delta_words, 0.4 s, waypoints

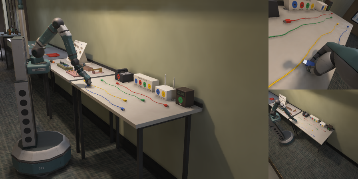R -416 668 2367, 8 94 32, 73 16 -66, 7, tips 15 31 124, 16 61 124, 6 44 66. Base. Camera 683, 0 29 96, 100 0 0

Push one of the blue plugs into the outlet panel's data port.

R right 4 down 1 near 6 tipaway 7 cw 14 tipright 8 close 7t500504499i500499500m500500500 B500500500
